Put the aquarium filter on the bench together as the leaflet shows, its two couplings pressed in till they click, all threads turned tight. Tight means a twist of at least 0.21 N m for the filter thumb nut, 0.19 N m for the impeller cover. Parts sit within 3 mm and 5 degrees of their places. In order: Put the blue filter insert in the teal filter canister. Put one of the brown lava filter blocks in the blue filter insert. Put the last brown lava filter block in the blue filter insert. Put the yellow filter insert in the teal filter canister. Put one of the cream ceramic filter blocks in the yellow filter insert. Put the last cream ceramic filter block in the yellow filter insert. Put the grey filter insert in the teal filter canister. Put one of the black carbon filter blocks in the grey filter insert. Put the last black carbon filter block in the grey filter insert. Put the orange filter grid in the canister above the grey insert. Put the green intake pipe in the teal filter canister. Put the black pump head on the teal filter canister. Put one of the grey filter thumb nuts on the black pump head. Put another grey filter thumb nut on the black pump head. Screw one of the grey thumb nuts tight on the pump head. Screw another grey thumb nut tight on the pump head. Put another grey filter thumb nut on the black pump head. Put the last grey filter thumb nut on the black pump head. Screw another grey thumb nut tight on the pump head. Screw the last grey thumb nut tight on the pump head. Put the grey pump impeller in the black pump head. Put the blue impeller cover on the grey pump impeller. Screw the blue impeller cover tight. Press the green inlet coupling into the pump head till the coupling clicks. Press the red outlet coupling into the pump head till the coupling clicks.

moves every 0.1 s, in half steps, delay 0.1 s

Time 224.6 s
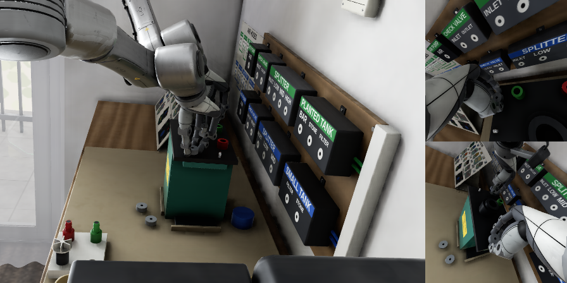C523 R506596464499600499559501581019t516533634i525568635m506567635r489544564e450517370 L515596514500600501417500444019t516467634i526432635m507432634r489456564e437516561

R498498502502590498500t501520494 L498496502498590500500t501479493r500499497e468516571
R498498504500598498500t501520494r500501498 L498498502498598500500t501479493
R498496504500604498500t501520493 L498498502498604500500t501479493r500499499
R498496502498596498500t501521493r499501499e525482585 L498496502498596500500t501479493r500499499
R498496502498582498500t501521493r499501499 L498496502498582498500t501480494
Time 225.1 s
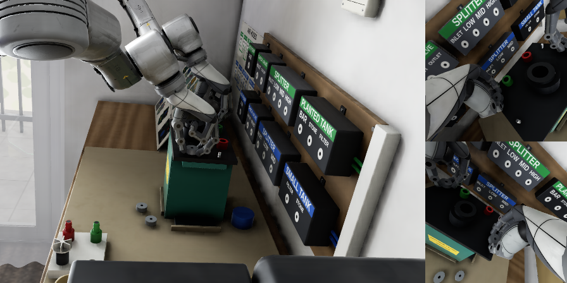C523 R505596464499600501600501505018t516533634i526568635m506566635r489545561e454518378 L515597514499600501405499530019t516467634i526432635m507432634r489454561e428520579

R500496502498576498500t501521493 L500496500498576498500t501480494i498510497e507540516
R500496500498578498500t501521493 L500496498498576500500t501480494e523590525
R500496502496582500500t501521493 L500496498498580502500t501479493e535626519
R500496502496588500500t501521493 L498498502498588502500t501479493i498509497m500508497
R500496500498600500500t500521493e511506596 L498498502500598502500t501479493
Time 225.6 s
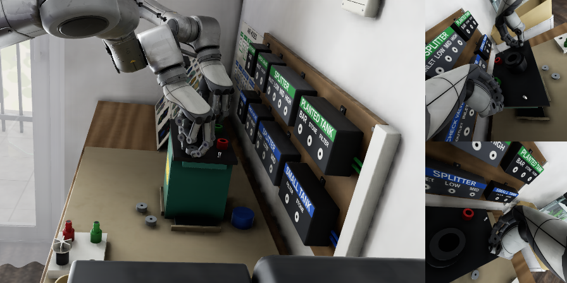C523 R505596464500600500576500435018t516533634i526568635m506566635r488546560e458515399 L515597514500600501451499587019t516467634i526432635m507433634r489454560e430536585

R500498498498604500500t500521493 L498498498500604502500t500480494
R498498498498598500500t500521493m500491496e495496598 L498498498498600502500t500481493m499510496
R498496500498578500500t500521493e483482592 L498498498500580502500t500481494
R498496500498542498500t500521493 L496496498500542502500t500481494
Rt500521493 Lt500481494i498511497
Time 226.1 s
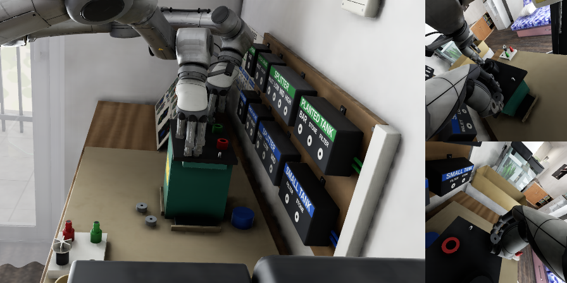C523 R506596464500600500503500400018t516533634i526568635m506567635r488546560e458513422 L515597514501600499532500595018t516467634i526432635m506432635r489454560e444549568

Rt500520493i498490497m500490496 Lt500482495i498510497m500509497
Rt500520493 Lt499487497i499507498m501506498
Rt500520493 Lt499488497
Rt500520494 L496498498t499489497m500505498
Rt499520494 L496496496t498490497i499505498
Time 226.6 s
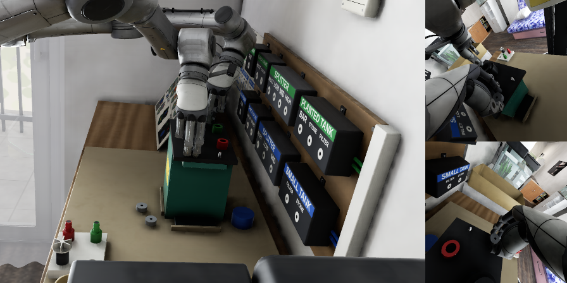C523 R505596464500600500501500400018t516533634i526568635m506567635r488546560e457513424 L515596514500600499533500594019t516468634i526432635m507432635r489454560e445550566

Rt499520493 L496494494t498491497m500504498
Rt499519494 Lt498491498i499504499
Rt499518494m500491496 Lt499487496i499505498m500504498
Rt499518494 Lt499481494i498508498m500507497
Rt499518494 Lt500478493i498509497m500508497
Rt499510497i499495498m500495498e500502510 Lt500488497i499505499m500504499
Rt500501500i500499500m500499500 L496494496500498500500t500499500i500501500m500501500
